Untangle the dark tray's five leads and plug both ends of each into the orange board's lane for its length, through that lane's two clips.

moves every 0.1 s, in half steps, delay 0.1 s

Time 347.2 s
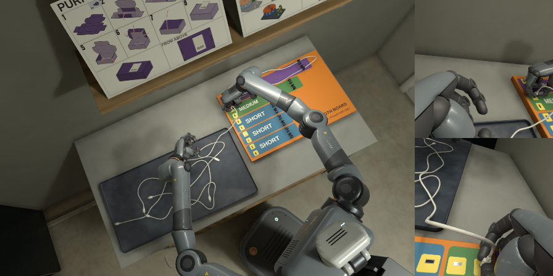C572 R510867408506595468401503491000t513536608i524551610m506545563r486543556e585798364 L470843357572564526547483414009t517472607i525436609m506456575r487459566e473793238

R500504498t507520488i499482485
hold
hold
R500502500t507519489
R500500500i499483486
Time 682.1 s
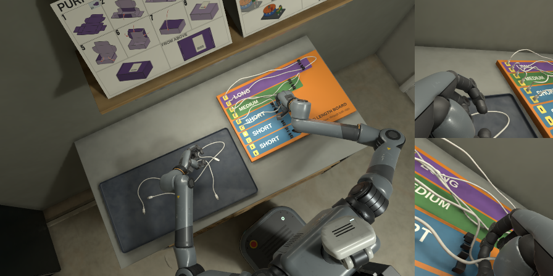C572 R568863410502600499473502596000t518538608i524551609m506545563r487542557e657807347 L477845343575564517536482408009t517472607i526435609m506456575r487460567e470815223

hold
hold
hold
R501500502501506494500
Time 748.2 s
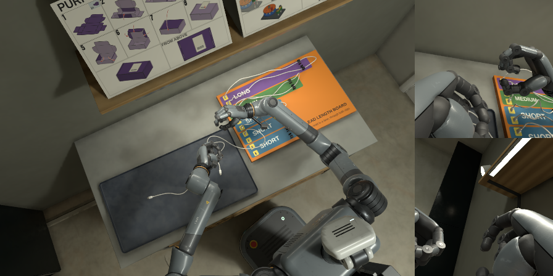C572 R494823372420537452450415518011t517527608i526565609m506544575r487540567e614833341 L495825346568565534558481421000t516462608i524451608m506456566r487458559e461788220

Lr500500501
hold
Lm500500501
Lr500500501
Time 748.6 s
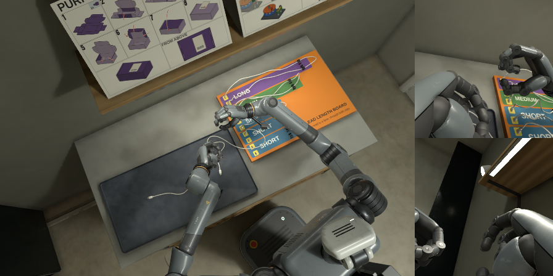C572 R494823372420537452450415518011t517527608i526565609m506544575r487540567e614833341 L495825346568565534558481421000t517462608i524451608m506456568r487458560e461788220

hold
hold
R522496509
R546492523t500499500i500502500e534494506 Lt500502499i500496500m500500502r500501501
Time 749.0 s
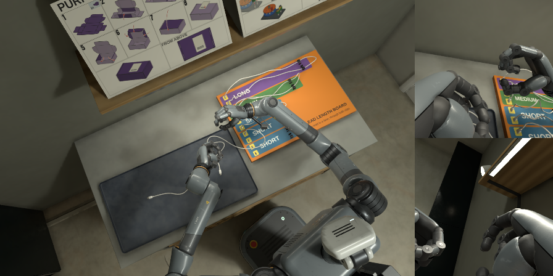C572 R494823372420537452450415518011t517527608i526565609m506544575r487540567e614833341 L495825346568565534558481421000t517462608i524451608m506456569r487458561e461788220

R566492532499502498500e550492508 Lt500507500i501489501m500500504r500501504
R576494536496504491500e562490507 L502502499500498500500t500511501i501485501m500500505r500501505
R569500531491514475500e584478512 L502510492493486503500t500509500m500500504
R556504524486524462500e604454523 L504518484484474508500
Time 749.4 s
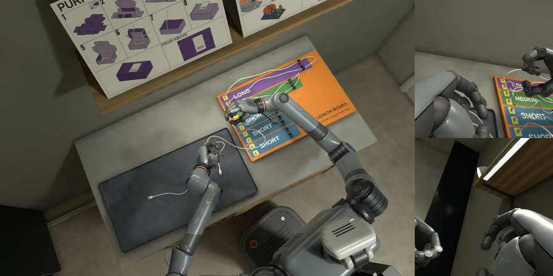C572 R507821378421539453448417520013t517526608i526567609m506544575r487540567e624831342 L495825346568564534558481421002t517467608i525441609m506456572r487460565e461788219

R552508516484528455500 L506524477476464513500e500506508
R551510518482528453500 L506530473472456514500t501499500i500501500m500500501e500506518
R551512520482528453500 L506532473472452516500t501499500i500501500
R550514522482528453500 L506532475472450516500
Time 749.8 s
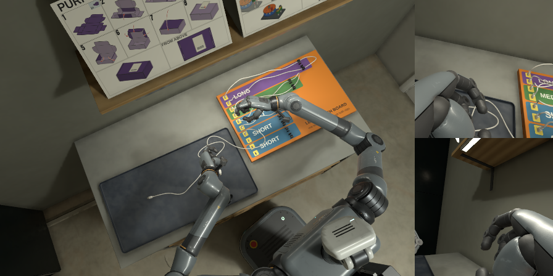C572 R519823383428558462431440540013t517526608i526567609m506544575r487540567e647816348 L496831341553575539578475442010t517472607i526435609m506456575r487460566e461789221

R550512522482528453500 L506534475470450515500
R552510525482530453500 L506536475470450515500
R552510525484528453500 L506536475469450517500
R548512524485526457500 L506536477467450517500e520512581
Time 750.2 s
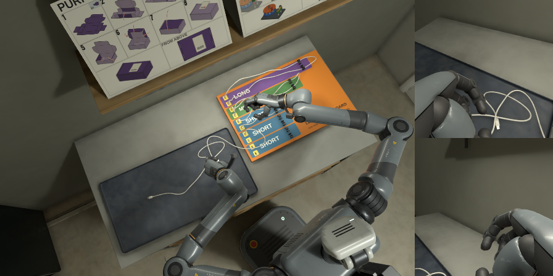C572 R531827388445576467426473562013t517526608i526567609m506544575r487540567e657787353 L496838335529588537595477481009t517472607i526436609m506456575r487460566e463793233

R536510521487522466500 L507536479468452515500e526512580
R525506514491516475500 L507536481470452515500e533518578
R513502507495508486500 L506536483470456513500e534514572
L505536487474462512500e526480566
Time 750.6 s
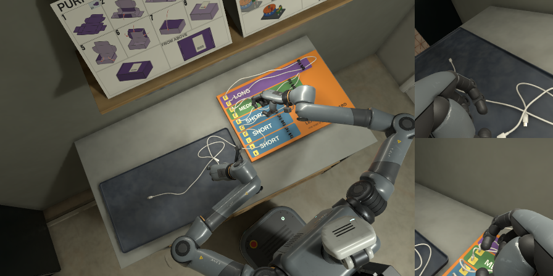C572 R540829392460585466433498574013t517526608i526567609m506544575r487540567e658781353 L496846330506597523597489522009t517472607i526436609m506456575r487460566e468797249

R500500500500500498500 L503548488484478507500e512462544
L498556489495492503500e504480517
R499498498 L498556491e503506503
L499546496
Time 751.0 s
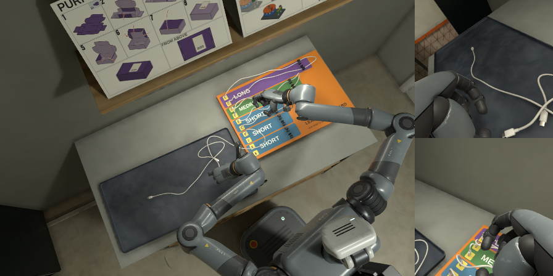C572 R541829392462586466434501575013t517526608i526567609m506544575r487540567e658780353 L496857327497599512592498540009t517472607i525436609m506456575r487460566e472793258

L500526498
hold
hold
hold
